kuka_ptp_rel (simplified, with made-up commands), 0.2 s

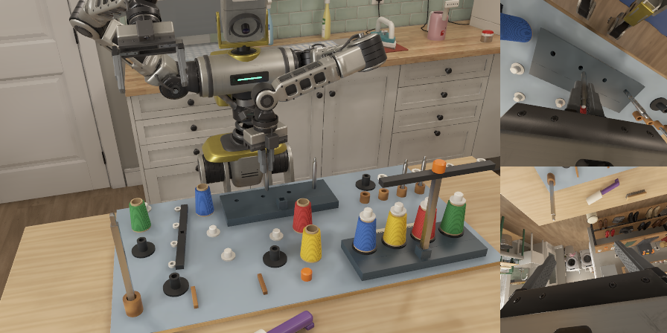R joints -16 137 44 91 112 -65 35, 516 -277 1358, 72 0 -70, 0 100 0, 110. L joints 112 12 -107 111 -73 72 -72, 331 -9 1018, 0 0 -100, -26 97 0, 11. Torso joints 449. Base. Camera 1401 -266 1652, -85 17 -50, 22 98 -4

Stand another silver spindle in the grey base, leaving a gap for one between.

L: PTP_REL {A1 -0.99, A2 -2.48, A3 -0.73, A4 -0.61, A5 -1.51, A6 -1.04, A7 1.95}
L: GRIP(0.0)
